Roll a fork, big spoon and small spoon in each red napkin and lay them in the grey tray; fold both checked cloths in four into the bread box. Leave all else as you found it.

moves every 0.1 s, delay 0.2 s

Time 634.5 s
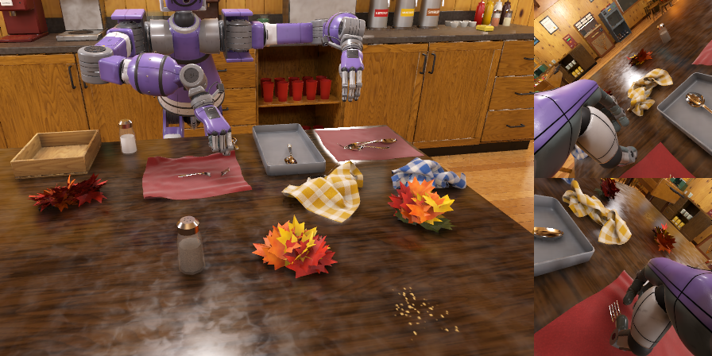C526 R466616518500600499557499418009t518530606i518564608m507543574r490540566e378560552 L558584554498598483509518598031t515476624i521430625m504430626r487429622e552551658

R522495511500483500500e513495500
R521494511500484500500e512498501
R522495512500484499500e514499501
R522496512500484499500
R524498512500484500500
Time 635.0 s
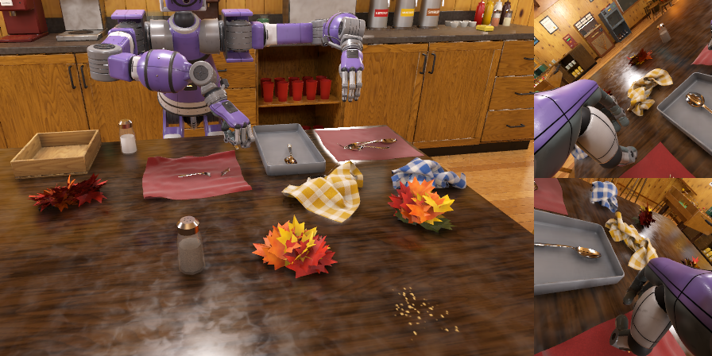C526 R478613524500600499579500439009t518530606i518564608m507543574r490540566e385558552 L558584554498598483509518598031t515476624i521430625m504430626r487429622e552551658

R527500512500485500500
R529504512500485500500
R529505511500486500500
R531506512500485500500
R531506512500485500500
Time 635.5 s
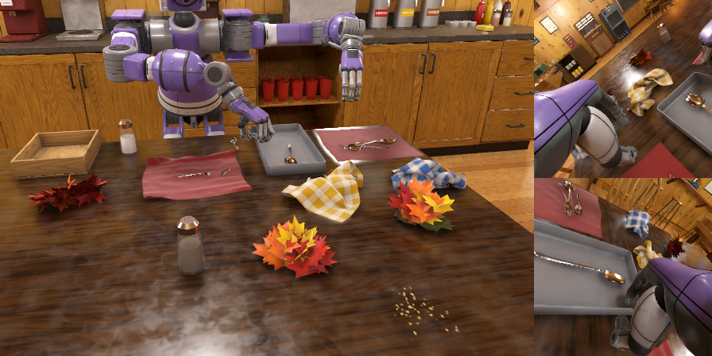C526 R491612530500600499593499463009t518530606i518564608m507543574r490540566e396560554 L558584554498598483509518598031t515476624i521430625m504430626r487429622e552551658

R531506512500486500500
R530507512500486500500
R528506511499487499500
R524505509499489499500
R517503506499493500500
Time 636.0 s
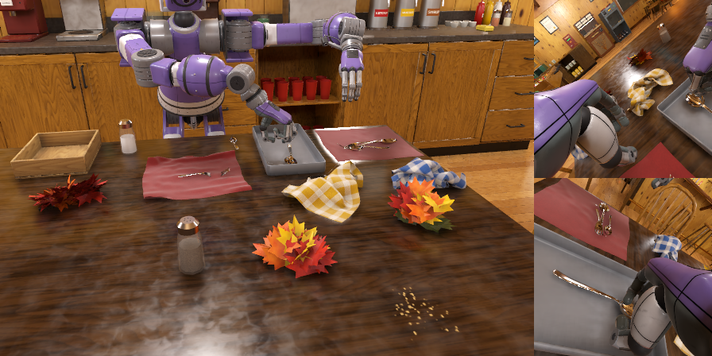C526 R509616537500600500600500492009t518530606i518564608m507543574r490540566e415564561 L558584554498598483509518598031t515476624i521430625m504430626r487429622e552551658

R511502504500495500500
R505501502
hold
hold
hold
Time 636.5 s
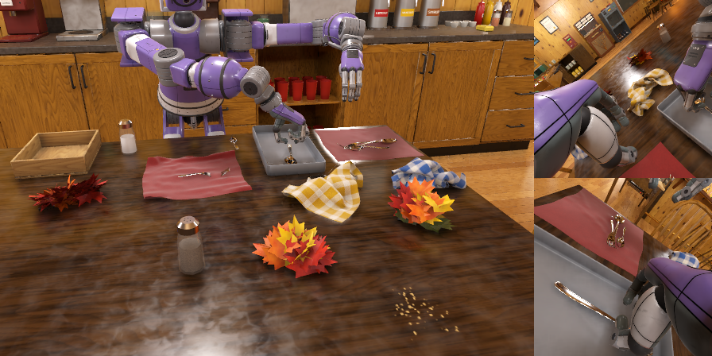C526 R517617540500600500600500505009t518530606i518564608m507543574r490540566e427565569 L558584554498598483509518598031t515476624i521430625m504430626r487429622e552551658

R500501499
R500502499
R500504500
R500505500
R500506499
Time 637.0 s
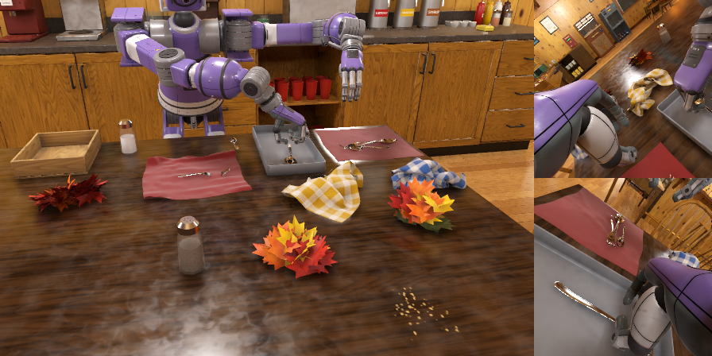C526 R517618540501600500600499505009t518530606i518564608m507543574r490540566e427565569 L558584554498598483509518598031t515476624i521430625m504430626r487429622e552551658

R500506499
R500505500e501498500
R500505501e501496499
R499505499e501496499
R499506499
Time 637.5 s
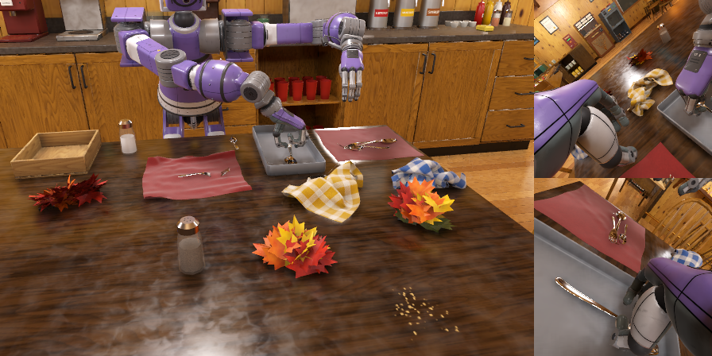C526 R517621540500600500600500505009t518530606i518564608m507543574r490540566e428566569 L558584554498598482509518598031t515476624i521430625m504430626r487429622e552551658

R500506499
R500505500
R500503500
hold
hold
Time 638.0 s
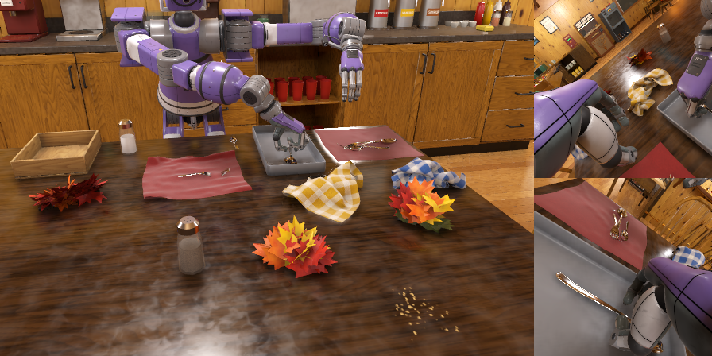C526 R517623539501600500600499505009t518530606i518564608m507543574r490540566e428566570 L558584554498598483509518598031t515476624i521430625m504430626r487429622e552551658

hold
Rt500505500i501495500
hold
Ri501495500
Ri500495500
Rt500501500i500495500
Rt500501500i500495500
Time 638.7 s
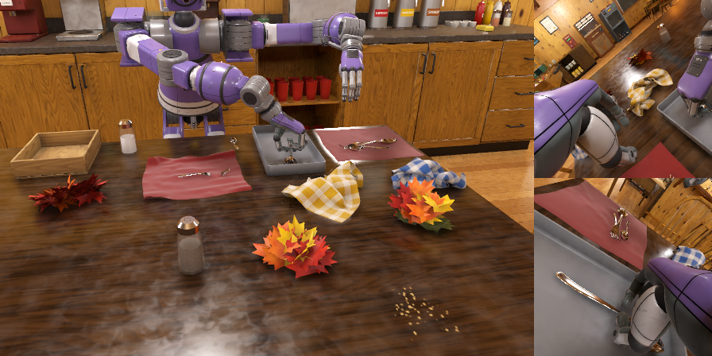C526 R517624539501600500600500505002t518534606i519559608m507543574r490540566e428566570 L558584554498598483509518598031t515476624i521430625m504430626r487429622e552551658

Rt500502500i501495500
Rt500503500
Rt500504500
Rt500504500
Rt500504500
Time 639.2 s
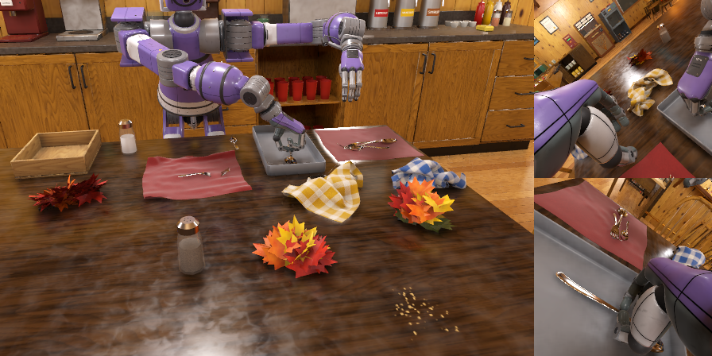C526 R517624539501600500600500505000t518537606i519552608m507543574r490540566e428566570 L558584554498598483509518598031t515476624i521430625m504430626r487429622e552551658

Rt500502500
Rt500502498i500497498m500500499r500500499
Rm500500497r500500498
Rr500500497
Rm500500497r500500497
Rm500500497r500501498
Rr500501498
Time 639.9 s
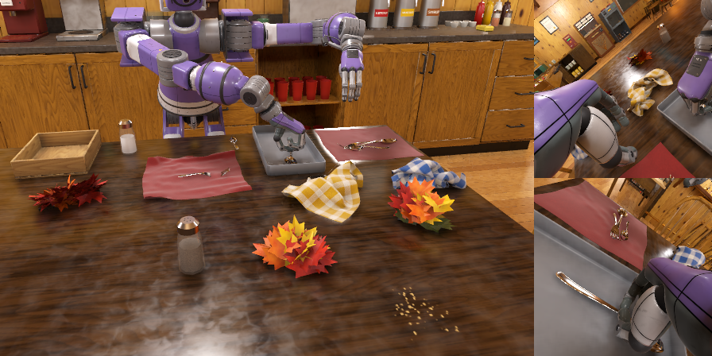C526 R517624539501600500600500505000t517540606i519551608m507544571r490540564e428566570 L558584554498598482509518598031t515476624i521430625m504430626r487429622e552551658

hold
Rt500501499i500499499
R500500501500500498500t500497501i499504500m499500502r500499502
R500500501500500495500t500493501i498510500m499500505r500499504
R499500499501500494500t500491502i498512500m500500505r500499505
R499499499501500494500
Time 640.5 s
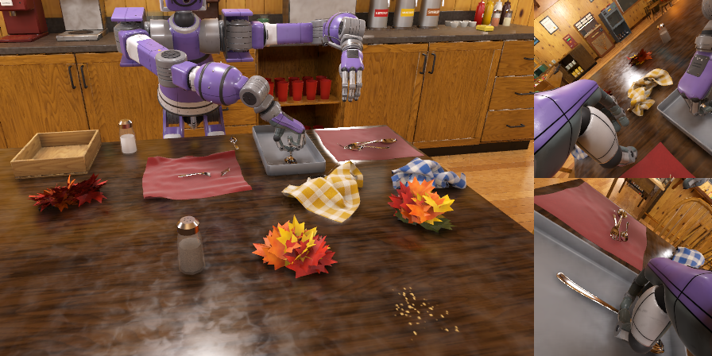C526 R517624540502600500600498505000t517538606i519553607m506543570r490541562e427566569 L558584554498598482509518598031t515476624i521430625m504430626r487429622e552551658

R500499500501500494500t500497499
Ri500501500m500500501
R500501500500500498500
hold
hold
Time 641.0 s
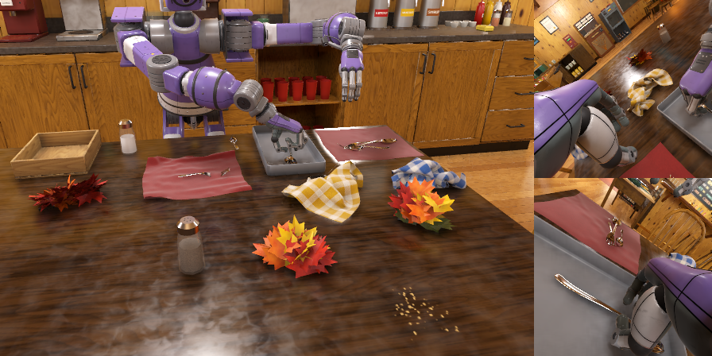C526 R517623539511599501599489505008t517531606i518564608m507543574r490540566e421569566 L558584554498598482509518598031t515476624i521430625m504430626r487429622e552551658

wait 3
R500501500
R500502500
R500503500
R500504500
R500505500
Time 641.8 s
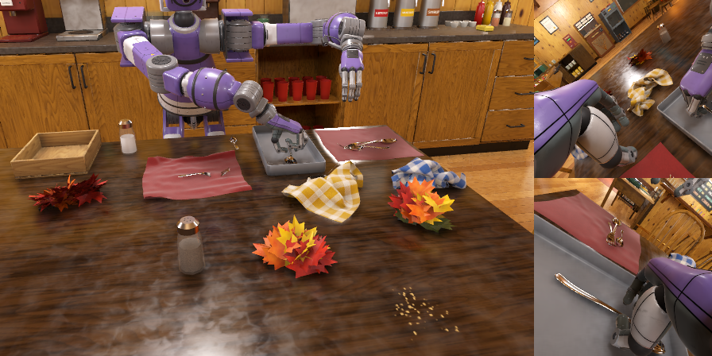C526 R517624539512599500599488505008t517531606i518564608m507543574r490540566e421570566 L558584554498598482509518598031t515476624i521430625m504430626r487429622e552551658

R500506500
R500506501
R500506501
R500505500
hold
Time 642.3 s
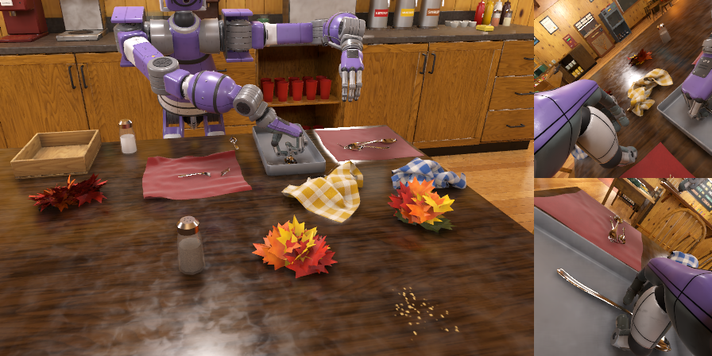C526 R517627539512599500599488505008t517531606i518564608m507543574r490540566e422571566 L558584554498598483509518598031t515476624i521430625m504430626r487429622e552551658

R500502500
hold
R500501500
hold
hold
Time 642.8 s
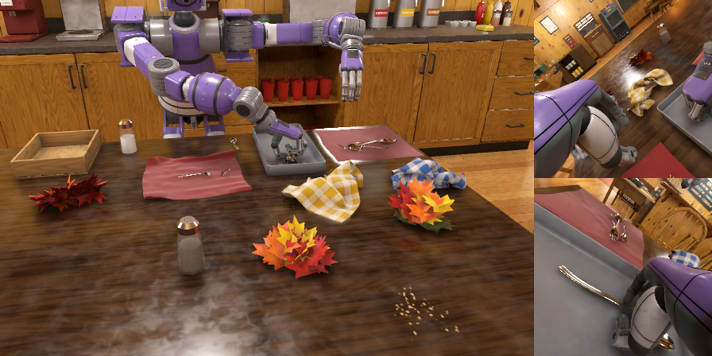C526 R517628539512599500599488505008t517531606i518564608m507543574r490540566e422572567 L558584554498598482509518598031t515476624i521430625m504430626r487429622e552551658

hold
Rt500504500i500495500
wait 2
Rt500502500i500495500
Ri500495500
Rt500502500i500495500
Rt501502500i501495500
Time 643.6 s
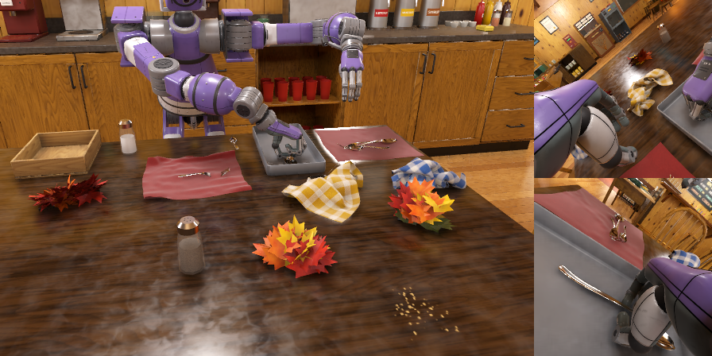C526 R517628539512599500599488505001t517535606i518559608m507543574r490540566e422572567 L558584554498598482509518598031t515476624i521430625m504430626r487429622e552551658

Rt500503500
Rt500503500
Rt500500499i500498498m500500499
Rt501502498i501497497m500500497r500500497
hold
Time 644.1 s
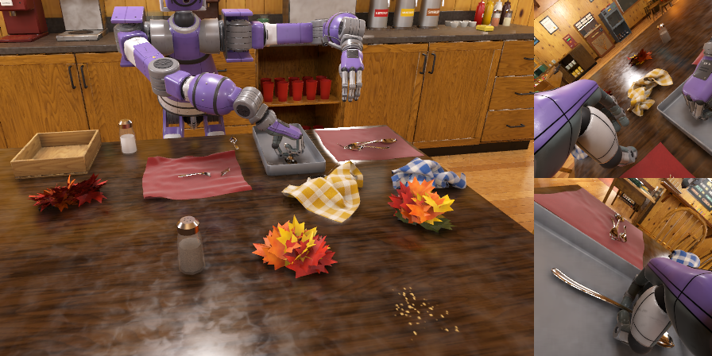C526 R517628539512599500599488505000t517538606i519552608m507543574r490540566e422572567 L558584554498598482509518598031t515476624i521430625m504430626r487429622e552551658

Rt501504499i501496499m500500497r500500497
Rt500503499m500500497r500500497
Rt500503499i500497499m500500497r500500497
Rt500504498i500496498m500500497r500500497
Rm500500497r500501497
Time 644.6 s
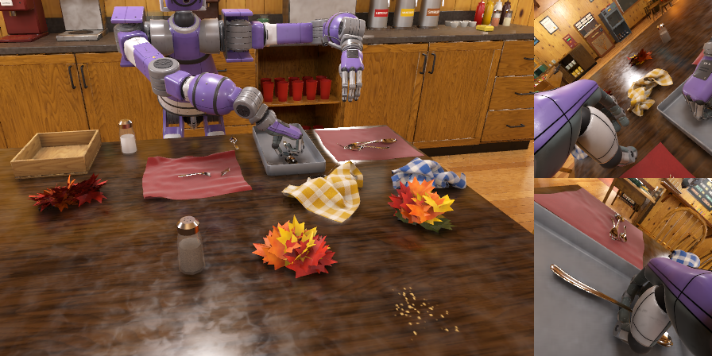C526 R517628539512599500599488505000t518539605i520550607m507544570r490540562e422572567 L558584554498598483509518598031t515476624i521430625m504430626r487429622e552551658

Rm500500497
Rt501505498m500500497r500501498
Rm500500497r500501498
Rm500501498
Rt500504498i500498498
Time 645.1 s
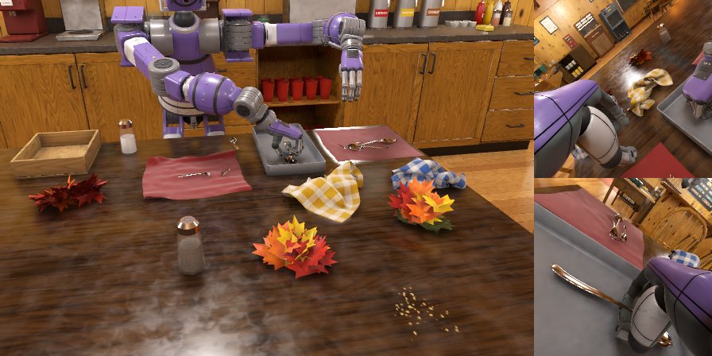C526 R517628539512599500599488505000t518539606i520550607m507544566r490541558e422572567 L558584554498598483509518598031t515476624i521430625m504430626r487429622e552551658

Rt500499500i499504500m500500504r500499504
Rt500494502i499510501r500498507
Rt500492501i498512501m500499508r500498507
Rr500500506
Rm499500505
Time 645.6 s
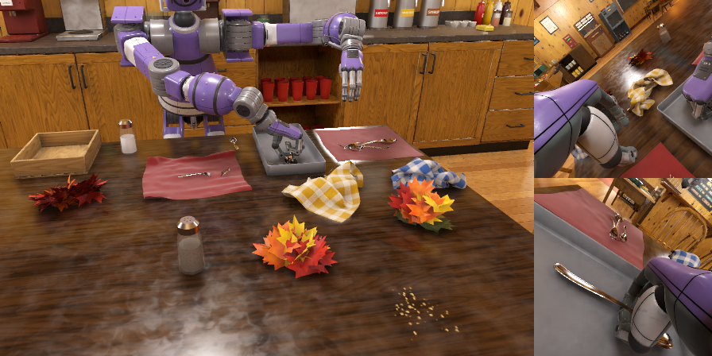C526 R517628539512599500599488505000t517538606i519554607m507544567r490540560e422572567 L558584554498598483509518598031t515476624i521430625m504430626r487429622e552551658

Ri500501500
Rm500500502
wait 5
R500499500
R500497500
R500496500
